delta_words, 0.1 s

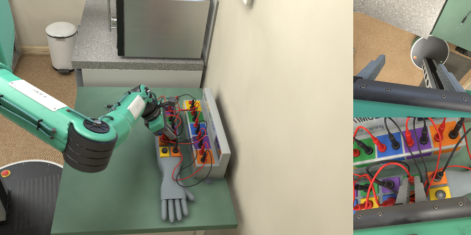R 64 838 834, 60 80 5, 11 -1 -99, 11. L -417 520 1311, 0 100 0, 30 0 -96, 110. Camera 931, 6 67 74, 100 -10 0

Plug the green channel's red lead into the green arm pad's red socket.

R left 1 up 2 near 1 tipaway 0 close 11 L left 1 up 1 near 1 tipaway 0
